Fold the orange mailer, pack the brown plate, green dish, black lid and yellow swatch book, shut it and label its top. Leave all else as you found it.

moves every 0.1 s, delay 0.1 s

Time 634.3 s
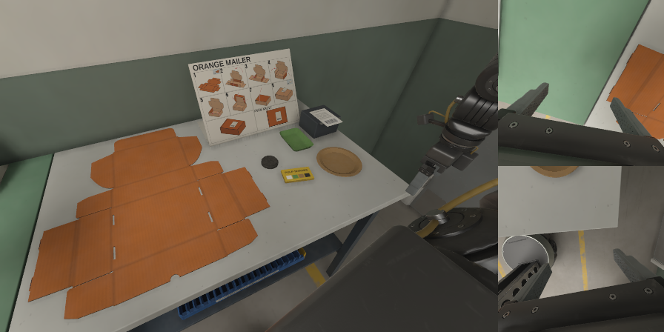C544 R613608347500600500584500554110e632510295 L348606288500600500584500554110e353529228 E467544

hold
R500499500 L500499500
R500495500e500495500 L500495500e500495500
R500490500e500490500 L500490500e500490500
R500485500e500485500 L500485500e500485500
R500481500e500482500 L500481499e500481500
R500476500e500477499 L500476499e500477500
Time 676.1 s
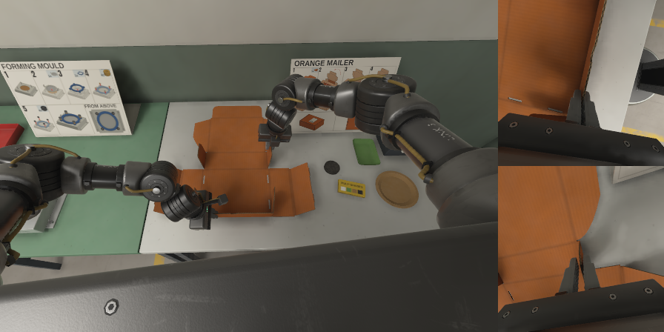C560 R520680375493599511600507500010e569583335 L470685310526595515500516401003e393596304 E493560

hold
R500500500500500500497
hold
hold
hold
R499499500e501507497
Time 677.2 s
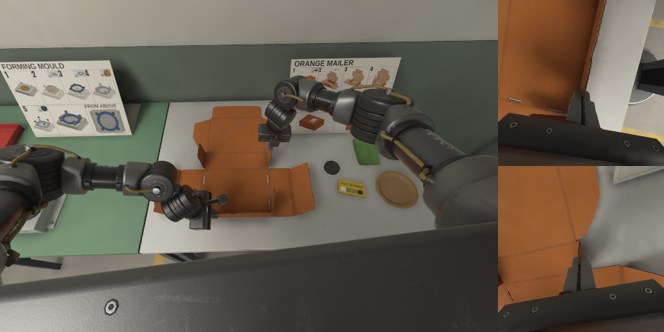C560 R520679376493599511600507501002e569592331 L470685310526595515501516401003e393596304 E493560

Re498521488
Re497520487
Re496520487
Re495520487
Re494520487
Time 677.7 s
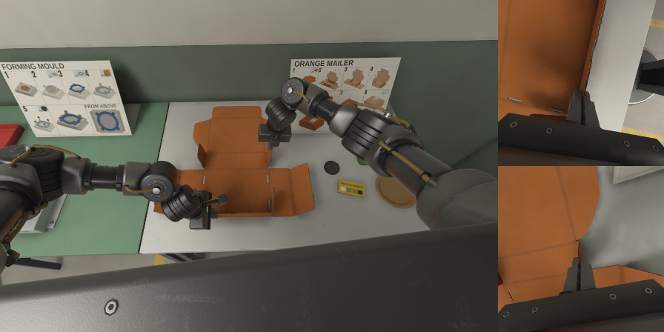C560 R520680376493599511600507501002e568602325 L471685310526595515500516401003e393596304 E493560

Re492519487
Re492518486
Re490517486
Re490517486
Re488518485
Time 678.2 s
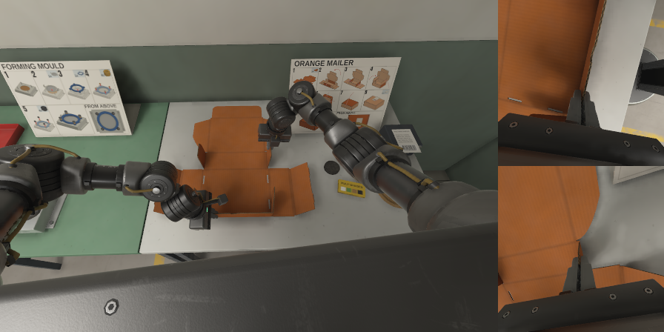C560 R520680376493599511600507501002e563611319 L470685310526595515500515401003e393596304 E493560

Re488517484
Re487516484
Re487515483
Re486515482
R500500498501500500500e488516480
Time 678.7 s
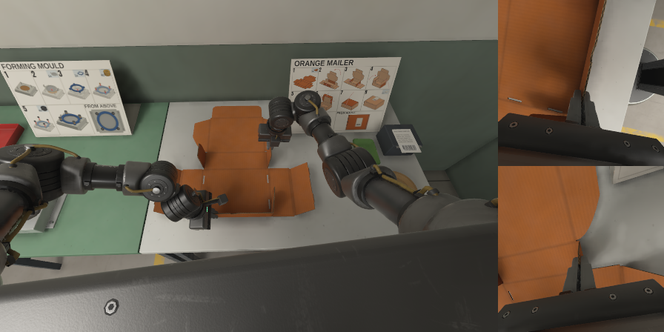C560 R520680376493599511600507501002e557618311 L470685310526595515500515401003e393596304 E493560

R499496492507500498500e496523472
R498491485514500496500
R497489479519501494500
R496491475518501495500
R494495471513501496500 L501499501501499500500
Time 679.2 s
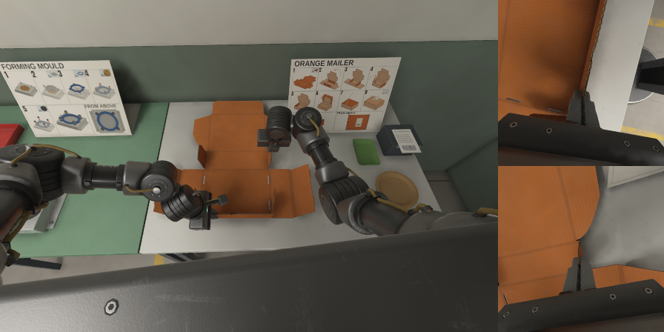C560 R520676369502595532600499499003e562630296 L470685309526596514499514401003e393596304 E493560

R492499469507501496500
R491504468502503497500
R491507468500504498500
R491511467500505499500
R492513468500506501500
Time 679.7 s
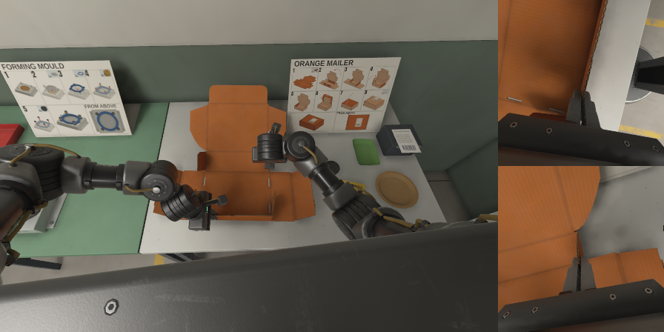C560 R518676357510591540599493492003e567634288 L470685308526596513499513401004e393596304 E493560

R492519469499506503506 L501499505501499500500
R493523473499505505500 L501499506499499500500
R495527477499502506500 L501499507498499499500
R498529483501500506500 L502500507497498499500
R498528491503499505500 L502500506496498499500
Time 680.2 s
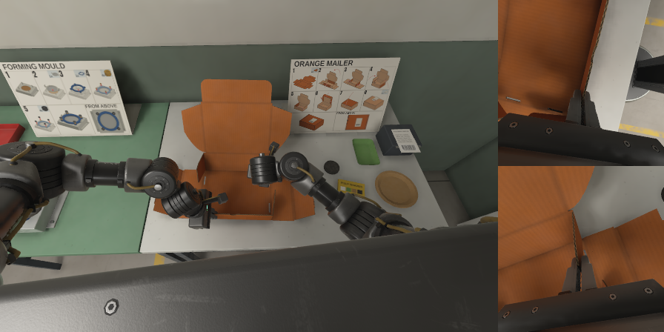C560 R516685344510590542598497483003e575634288 L470685310526596510499511401003e394595306 E493560

R499524498504499503500 L502500504496499499500
R500520502503499502500
R501518503
R502516504500500502506e502491513
R503514505e500493511
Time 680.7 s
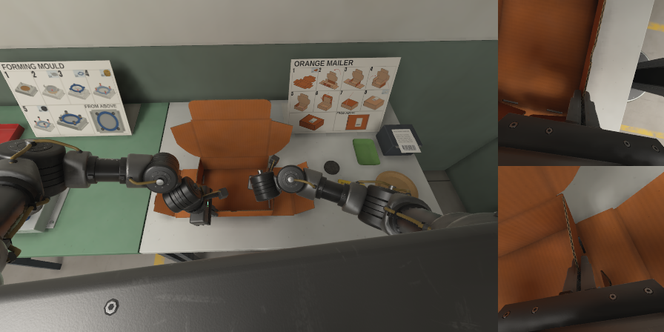C560 R515692343508588547599500484003e581627297 L471685311526596508501508400003e394595306 E493560

R503511505
hold
hold
hold
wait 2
R503508504500501500490 L499499498499501501513
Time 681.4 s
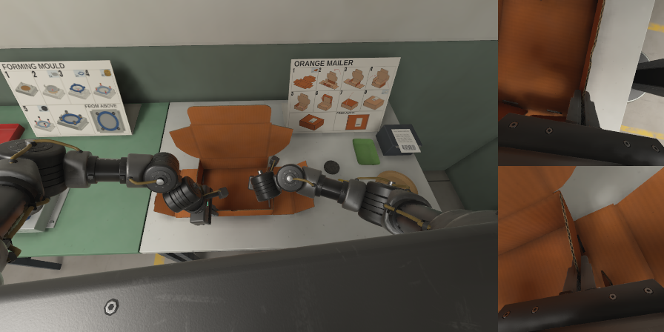C560 R515693344507588546599500484003e581627298 L471684312526596508501508400003e394595307 E493560

L499495498499501501521
L497477496e496483508
L493458498501499499508e489472510
L478458503503488498500e472472499
L461470507504476496494
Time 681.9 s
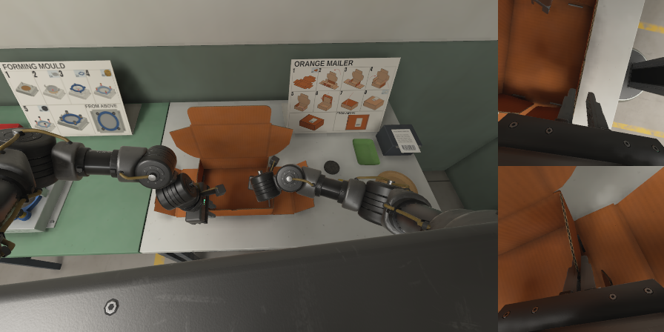C560 R515693344508588547599500484002e581627298 L467672311526596511506510401019e390587309 E493560

L448481511503468495500
L441487514503466494496
L441492517502465494500
L443496520500465492500
L450501525494465489500e464487462
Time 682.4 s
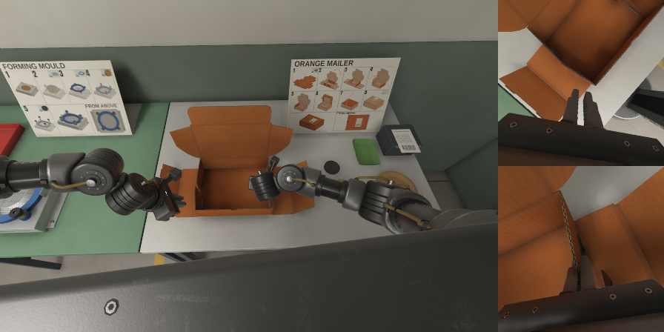C560 R515693344508588547599500484002e581626299 L441666317524592529559510420010e364582289 E493560

L455507529488466485497e474486472
L460510533485467482500
L461512534483468481495
L462512534483468481500
L463513534484469482500
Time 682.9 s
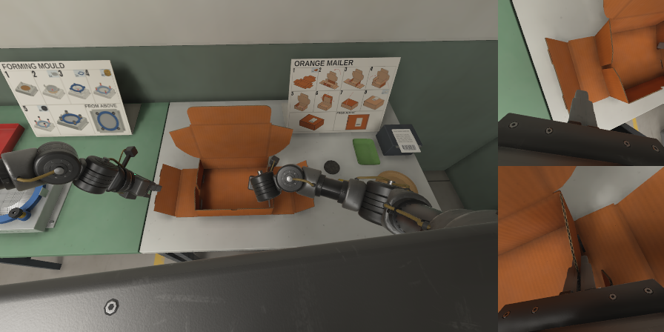C560 R515693344508588547599500484002e581627298 L421670332535591523590474465000e356577279 E493560

L467518531486472485500
L472526525488477488500
L485536516493486492500
L498542507497494495500
L512537502500499495500
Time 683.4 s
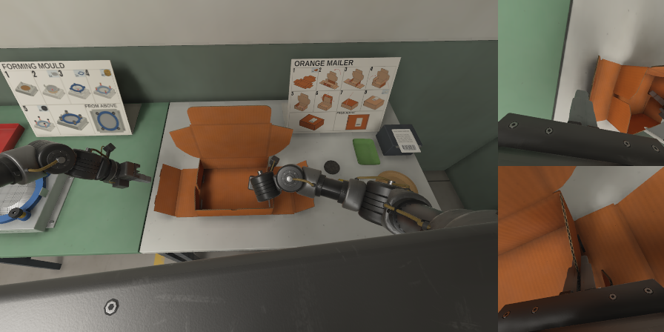C560 R515693344508588547599500484002e581627298 L411685341546586521588453501000e360586281 E493560

L518526501500500494500
L515514502
L507505502501500498500e503502503
Le500498501
L500500501500500500500
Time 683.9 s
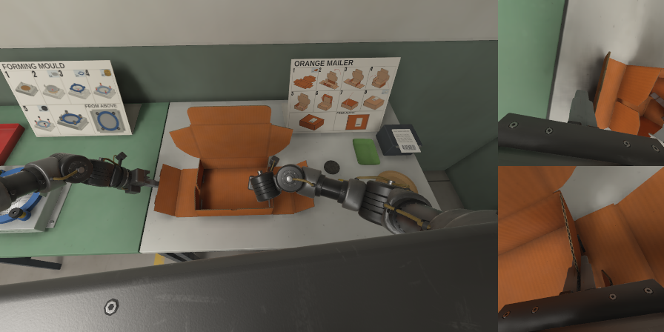C560 R515693344508588547599500484002e581626299 L415690341551584521586448500000e364591282 E493560

hold
hold
L507503502500500495500
L514505502500500489500
L519507501500499486500
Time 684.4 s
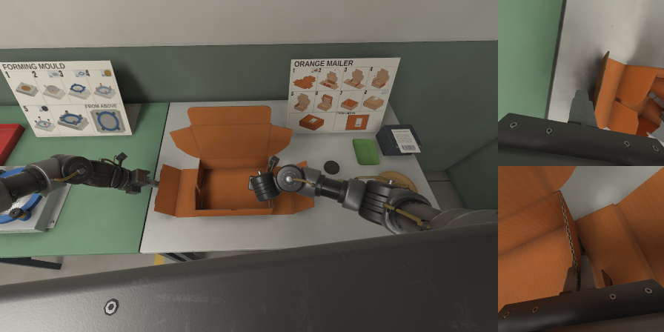C560 R515694344508588547599500484002e581626299 L418691341558579521581441500000e365593282 E493560

L519506502500499485500
L519505502500499485500
L518504502500499485522
L516498502501499486500
L514492501501500487540
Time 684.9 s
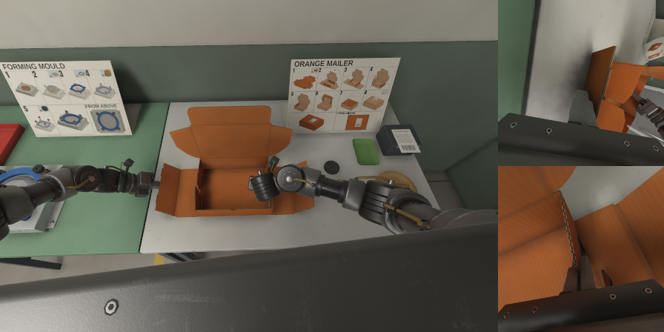C560 R515694344508588547599500484002e581626299 L426693341573564522566425501000e370601281 E493560

L513486501500500487540
L515484501500500487540
L519483502500500488530
L523483502500500490520
L525485502500501492500
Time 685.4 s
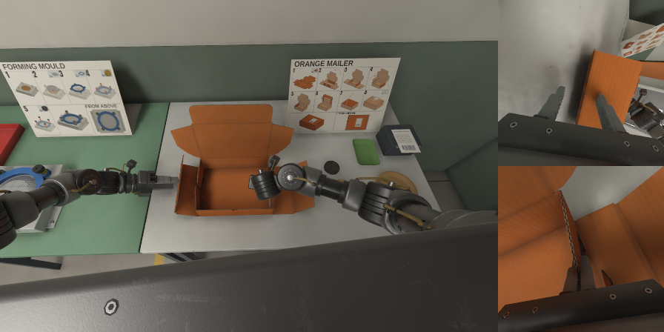C560 R515693345507589546599500483002e581627298 L435684342585547523548413501061e371603279 E493560

L525487502
L525489503
L525490503500500501497
L525491502500500503500e498497502
R503508502 L525492502500500505491e498496504
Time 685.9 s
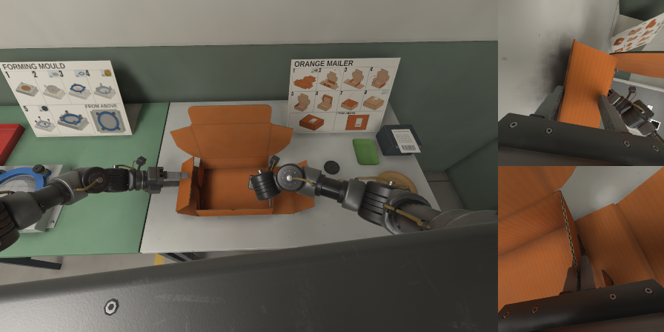C560 R515693345508588546599500483002e581627299 L444679342586547522548412501060e371603279 E493560

L525494502500500508500e499495506
L525497502499500512494e502494509
L523500502499499516500e503493512
L519501502500499518494
L513503501501498520500
